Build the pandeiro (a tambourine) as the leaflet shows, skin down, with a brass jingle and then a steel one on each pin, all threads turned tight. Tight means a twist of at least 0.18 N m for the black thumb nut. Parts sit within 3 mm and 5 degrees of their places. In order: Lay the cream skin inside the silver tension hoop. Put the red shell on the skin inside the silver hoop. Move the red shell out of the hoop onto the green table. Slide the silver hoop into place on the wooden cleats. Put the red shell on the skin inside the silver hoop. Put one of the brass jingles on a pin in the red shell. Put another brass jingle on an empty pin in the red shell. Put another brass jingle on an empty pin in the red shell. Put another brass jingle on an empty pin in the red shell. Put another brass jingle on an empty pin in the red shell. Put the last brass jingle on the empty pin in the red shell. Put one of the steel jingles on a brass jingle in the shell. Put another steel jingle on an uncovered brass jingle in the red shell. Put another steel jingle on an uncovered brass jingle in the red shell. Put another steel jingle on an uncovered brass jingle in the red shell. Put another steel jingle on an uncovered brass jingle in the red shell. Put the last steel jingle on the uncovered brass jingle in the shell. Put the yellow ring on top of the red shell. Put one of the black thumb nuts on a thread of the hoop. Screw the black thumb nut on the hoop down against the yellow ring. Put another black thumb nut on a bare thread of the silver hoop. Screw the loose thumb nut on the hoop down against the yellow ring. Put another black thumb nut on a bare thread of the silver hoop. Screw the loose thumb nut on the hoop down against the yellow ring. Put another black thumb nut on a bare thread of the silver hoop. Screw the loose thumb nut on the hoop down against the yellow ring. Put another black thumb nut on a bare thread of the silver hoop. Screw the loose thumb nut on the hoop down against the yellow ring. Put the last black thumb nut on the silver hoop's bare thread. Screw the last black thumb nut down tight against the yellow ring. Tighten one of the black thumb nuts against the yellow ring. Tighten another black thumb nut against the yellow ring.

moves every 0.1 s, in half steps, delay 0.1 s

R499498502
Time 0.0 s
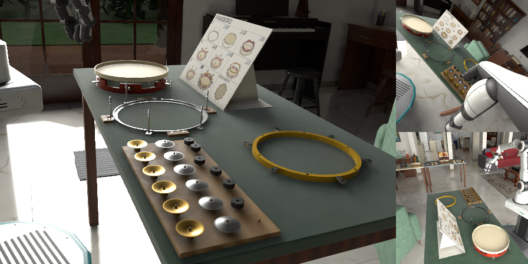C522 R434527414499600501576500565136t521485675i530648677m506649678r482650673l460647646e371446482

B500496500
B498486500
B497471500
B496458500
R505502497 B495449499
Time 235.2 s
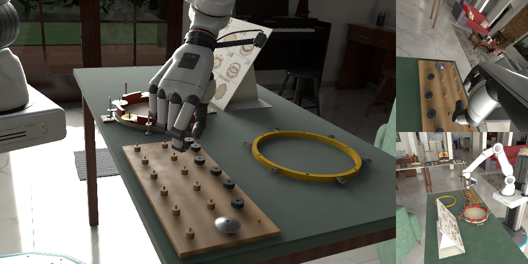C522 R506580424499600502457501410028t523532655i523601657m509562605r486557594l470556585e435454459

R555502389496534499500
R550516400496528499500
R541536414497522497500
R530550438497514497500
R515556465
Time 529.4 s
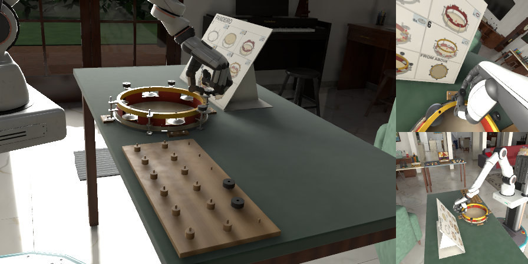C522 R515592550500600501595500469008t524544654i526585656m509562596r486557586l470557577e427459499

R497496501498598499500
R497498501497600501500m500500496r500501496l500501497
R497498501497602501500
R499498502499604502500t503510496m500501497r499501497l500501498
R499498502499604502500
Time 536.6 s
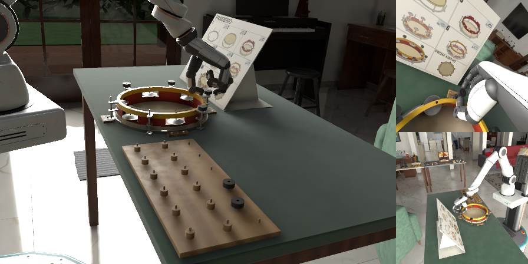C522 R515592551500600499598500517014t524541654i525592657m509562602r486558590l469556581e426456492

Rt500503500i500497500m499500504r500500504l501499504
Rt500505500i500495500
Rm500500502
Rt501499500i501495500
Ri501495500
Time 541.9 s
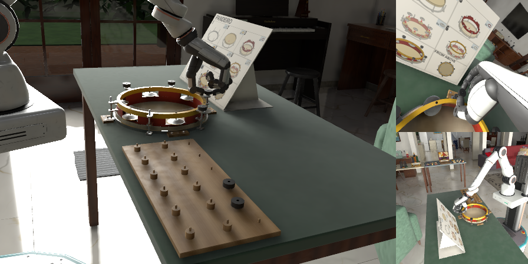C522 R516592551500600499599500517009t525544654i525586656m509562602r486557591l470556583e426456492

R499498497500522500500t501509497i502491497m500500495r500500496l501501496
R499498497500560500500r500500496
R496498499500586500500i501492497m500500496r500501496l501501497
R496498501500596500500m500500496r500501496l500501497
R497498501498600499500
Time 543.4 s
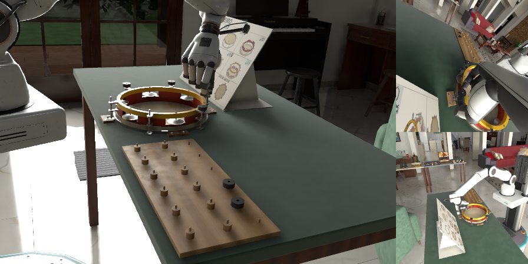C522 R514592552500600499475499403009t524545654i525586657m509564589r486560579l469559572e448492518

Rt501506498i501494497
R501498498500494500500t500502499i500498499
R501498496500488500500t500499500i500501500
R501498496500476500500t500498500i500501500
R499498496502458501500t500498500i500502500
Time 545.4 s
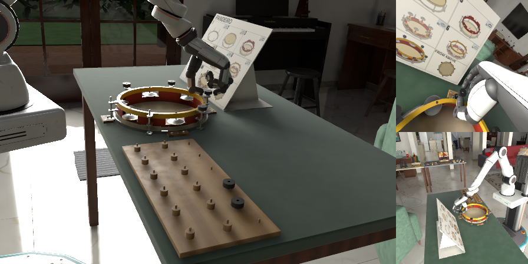C522 R515592551500600499599500517014t524541654i524592656m509562605r486557594l470556584e426456492

Rt500505500i500495500
hold
Rt500498500i501495500
Ri501495500
Rt500500499i500498499
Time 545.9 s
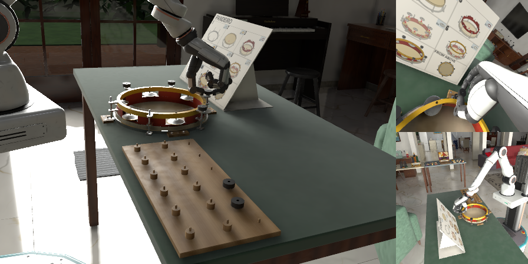C522 R515592551500600500599500516010t524542654i525586657m509562605r486557594l469555585e426455492

Rt501505498i501496497m500500497r500501496l501501497
Rt501507498i501495497m500500495r500500496l501501496
R499498497500508500500t500503500i500498499r500500496
R499498497500542500500t500503500i500496499m500500495r500500496l501501496
R498498499500578500500t500504499m500500496r500500496
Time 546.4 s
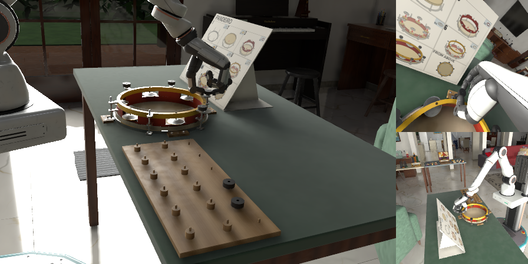C522 R515592550500600500600500502008t524544654i525586656m509562599r486557589l470556580e426456494

R498498499500594500500t501506498i501495498m500500496r500500496l501501497
R496498501498598499500t501507498i501495498m500500496r499501496l500501497
R496498501498600499500t502509497i501494497m500500496r499501496l500501497
R497500501497600501500i501493497m500500496r500501496l500501497
R497500501499600502500m500501496r500501497l500501497
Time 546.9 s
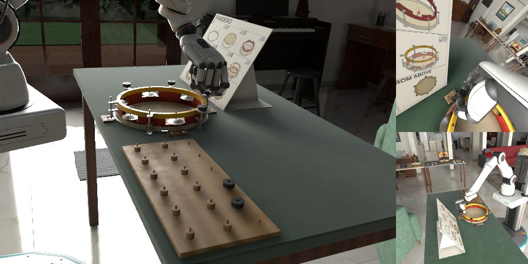C522 R515592551501600500561499421007t523544654i525584656m509562593r486558583l470558575e433469510

R499498502499600502500r500501497l500501497
R499498502499602502500m500502498r499502498
R501500503499604502500
R502500501501574503500
R503500499501530503500r500502499
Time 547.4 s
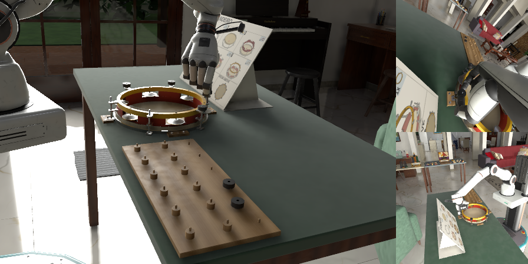C522 R514592551501600499478499402008t523545654i525585656m509564589r486560580l469559572e447491518

R501498498
hold
Rt502507497i501493497
R501498498500496500500t501503499i501497499
R501498498500492500500t500499500i500501500r500499500
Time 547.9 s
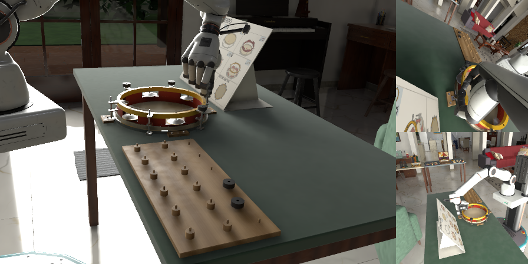C522 R514592551500600499476499403008t523545654i525585656m509564589r486561579l469559572e447491518

R501498496500480500500
R501500496500466500500t500498500i500501500
R501498496500444500500t500498500i500502500r500501500
R499498496500422500500t500496500i500503500
R499496496500410500500i499503499
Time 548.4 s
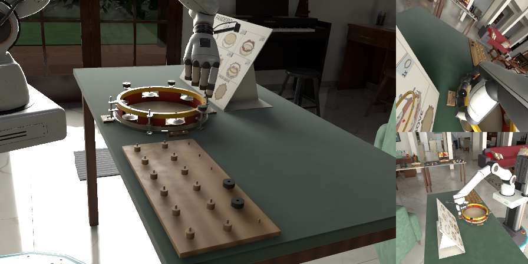C522 R515592551500600499519499402014t523541654i525589657m509564589r486561580l469559572e440480516

R499496496500406500500
R501496496501406498500t500501500i499502500m500499506r500499502l501498505
R499496496501408498500t501502500m500499508r500497509l500498505
R501496498501406498500m500500508r499499507l501498508
R501496498503406499500m499500508r499499504l501499506
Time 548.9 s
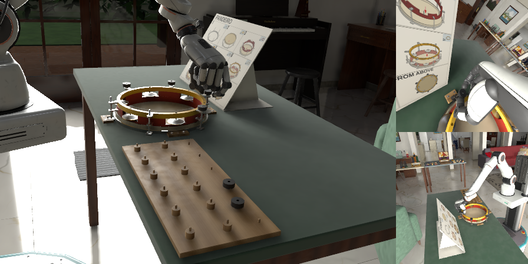C522 R515592551500600498589500454015t524541654i524591656m509563597r486559587l469557578e429462503

R501498496503408499500m499499507r500498505l500500504
R501498496503408499500r500497505l500500502
R499496497503436499500m500500503l500500502
R499496497503474499500m500500502r500500503
Rr500501502l501500502
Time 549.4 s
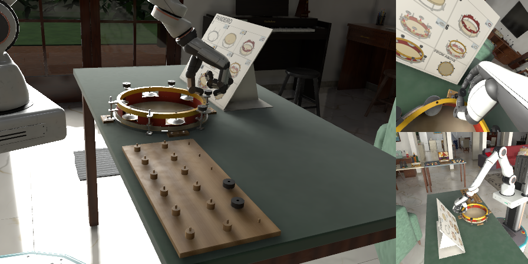C522 R515592551500600499598500518014t524541654i524592657m509562604r486556592l469556583e426456492

Rl501499501
Rt500501500i500499500l501499501
Rt500505500i500495500
Ri501495500
Ri501495500
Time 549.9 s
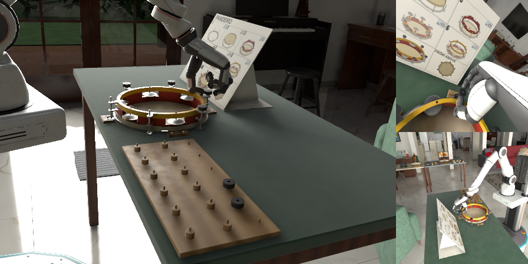C522 R515592551500600499599500517010t524544654i525589657m509561605r486557594l470556584e426455492

Rt500498500i500498500
Rt500501499i500497498r500500499
Rt501505498i501494497m500500496r500500496l500501497
Rt501509497i501491496m500500495l501500496
R499496497500502500500r500500496l501501496
R499496497500528500500t501509497i501491497m500500495r500500496l501501496
R498496499500568500500m500500496r500500496
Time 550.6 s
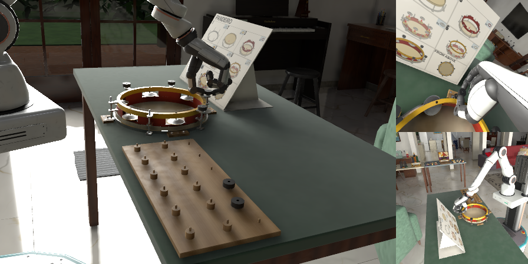C522 R515592550500600499599500513008t524545654i525587656m509562600r486557589l470556580e426456493

R498496499500590500500m500500496r500501496l500501497
R497496501500596500500m500500496r500501496l500501497
R497498501500600500500
R497498501497600501500m500500496r500501496l500501497
R497498501497600501500m500501496l500501497
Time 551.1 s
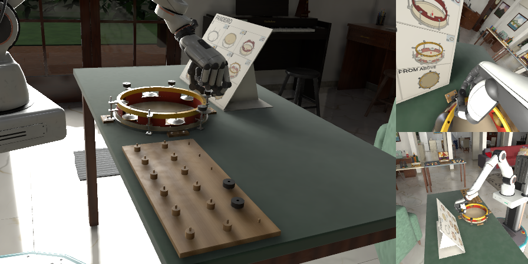C522 R515592551501600500574500433008t523544655i525586657m509562593r486558584l469558575e432467508

R499498502499602502500
R499498502499604502500t503510496m500502498r499502498
R499498502499602502500
R499498502499586502500
R500498500501548503500r500502499
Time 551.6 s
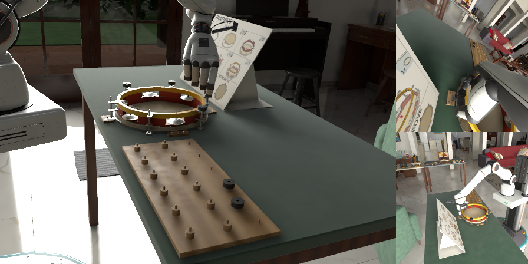C522 R514592551501600499488499401009t523545655i525586657m509564589r486560580l469559573e446490518

R501498498501514503500
hold
hold
R501498498502496501500t501505498i501495498
R501498498502490501500t500501500i500499500
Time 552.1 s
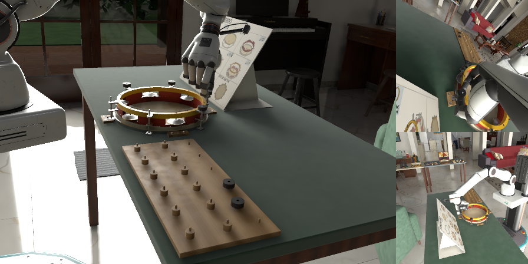C522 R514592551500600499476499403009t524545654i525587657m509564589r486561580l469559573e447491518

R501496498500476500500t500499500i500501500
R501498496500460500500t500498500i500501500
R501498496500438500500i500502499
R499498496500418500500t500497500
R497496495501408498500t500497500i500503500
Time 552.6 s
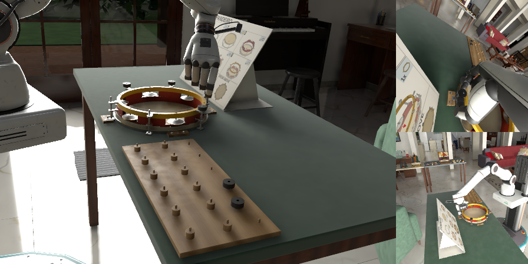C522 R515592551499600499516499401012t524543655i525589657m509564589r486561580l469559573e439479515

R499496496501408498500t500499500i499503500m500498507r500497504l501497503
R499496497501408498500t501500500i500502500m500499508r500495506l501497508
R499498497501406498500m500500508r500499507l500498505
R501496496501408498500m500500509r500499505l500499503
R501496496501408498500l501500502
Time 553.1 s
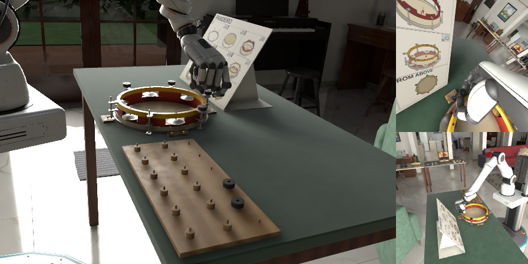C522 R515592551499600499587500451015t524541655i525592657m509563598r486558586l469556579e428461502

R501498498503408499500m500499506r500500503
R501498498503414499500r500500503l501500502
R499496496503448499500r500500503l500500502
R499496496503482499500r500500503l500500503
R499498497502498501500r500500503
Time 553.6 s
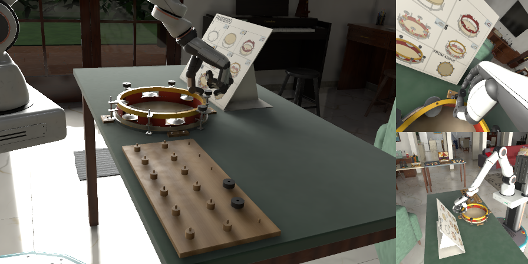C522 R515592551500600499599500517015t524541655i525592657m509562605r486557591l469556582e426456492

Rl501500502
hold
Rt500503500i500497500
Rt500505500i500494500l500500501
hold
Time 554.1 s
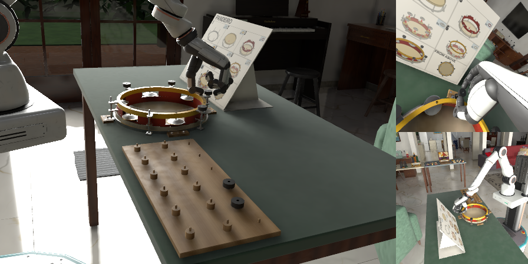C522 R515592551500600499599500517011t525543655i525590657m509562605r486557593l470556584e426455492

Rt500503500i501494500
Rt500498500i500499499
Rt500501499i501496498m500500499r500500499l500500499
Rt500505497i501493496m500500496r500500496l501500496
Rt501508497i502491496m500500495
R498496499500506500500m500500495r500500496l501501496
R498496499500540500500t501508497i502491496m500500495r500500496l501501496
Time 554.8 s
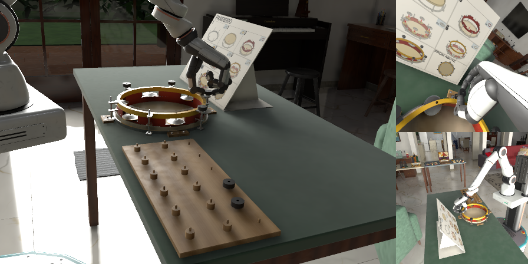C522 R515592551500600499599500516007t525545654i526586656m509562601r486557590l470556581e426456492

R498496499501576498500m500500496r500500496
R498496499501594498500i501491496m500500496r499501496l500501497
R497496501498598499500t501509497m500500496r499501496l500501497
R497496501497600501500
R497498501497600501500m500500496r500501496l500501497
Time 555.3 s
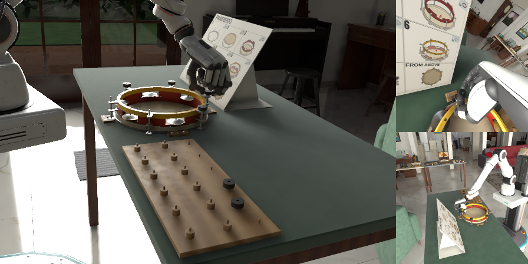C522 R515592551501600500583499444007t524545654i526585656m509562594r486558584l470558576e430465506

R497498501499600502500
R499498502499602502500m500501497r500502497l500501497
R499498502499604502500
R499498502499604502500t503509496m500502498r499502499
R499498502499576502500
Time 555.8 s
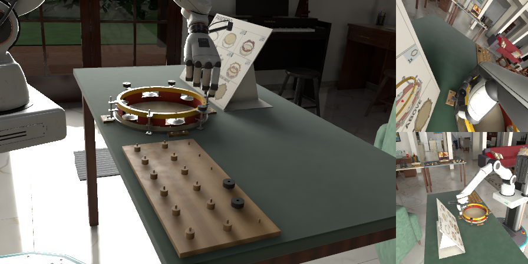C522 R514592551501600499500499400007t523545654i525585657m509563590r486560580l469559572e445487517

R500498500501534503500
hold
hold
R501496498500496500500t501506498i501493497
R501496498500490500500t500502499i500498499
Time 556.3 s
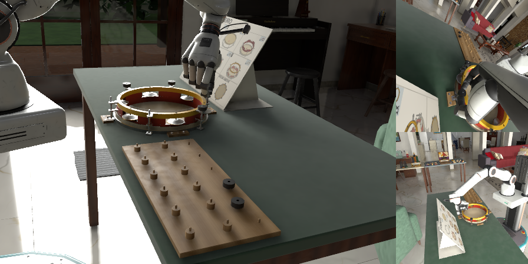C522 R514592551500600499476499403008t525546654i525585657m509564589r485560580l469559572e447492518

R501496498500476500500t500499500i500501500
R501498498500460500500t500498500i500501500
R501498496500438500500t500498500i500501500
R499498496500416500500t500497500i500502500
R499496496501408498500t500496500i500503499
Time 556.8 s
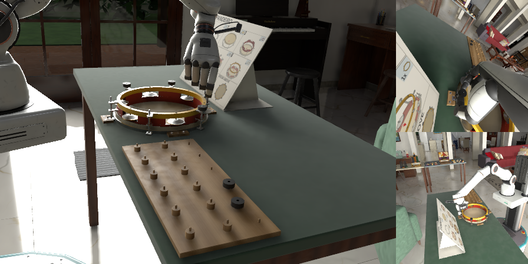C522 R515592551499600499516499401012t525543654i525588657m509564589r485560580l469559572e439479515

R499496496501408498500
R499496496501408498500t500499500i500503500m500499503r500499502l500499502
R499496496501408498500t500501500m500499508r501498506
R501498496501408498500m500499508r501498505l500497507
R501498496501408498500m500500509r501498509l500499505
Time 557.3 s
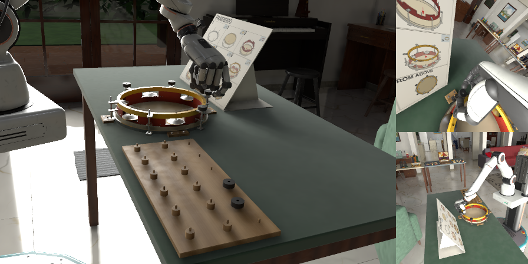C522 R515592551500600499587500450015t524541654i525592657m509563594r486559584l468558574e428461502

R501498498502406501500m500500508r500499507l502497505
R501496498502414501500m500499507r499499506l502498504
R499496496503448499500r499500503l501499505
Rr500500502
Rm500500501
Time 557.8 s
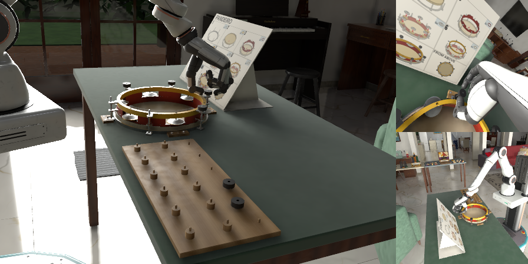C522 R515592551500600499599500517014t525541654i525592657m509562604r486557593l470555583e426456492

Rr500500501l501500501
Rt500502500i500497499
Rt500505500i500494499
Ri500495500
Rt500499500i500495500
